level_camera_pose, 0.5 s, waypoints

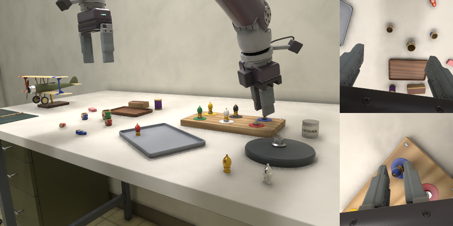R 229 136 645, 25 92 29, 27 22 -94, 24. L -197 -1 738, 0 100 0, -71 0 71, 94. Camera 188, -1 21 98, 100 4 0
R557534411525592529527522406024 L451500434500600500429500571094

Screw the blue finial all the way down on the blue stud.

R557534411525592530563508423024
